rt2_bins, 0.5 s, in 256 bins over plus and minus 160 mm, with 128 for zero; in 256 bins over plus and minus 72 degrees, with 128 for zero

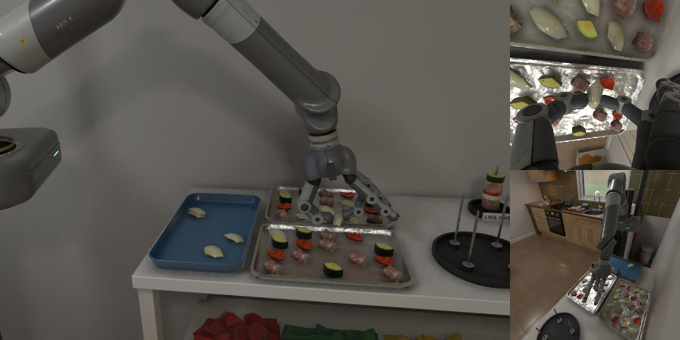R 764 -18 58, 21 -5 -98, 96 -19 22, 18, tips 0 -23 158, 30 109 169, 0 19 160, -30 112 168. Base. Camera 455 -828 491, 14 93 -35, 99 -15 -1

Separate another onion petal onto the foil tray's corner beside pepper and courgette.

0 187 115 122 128 127 194 249 128 128 128 128 128 128 128 128 128 128 128 128 128 128 128
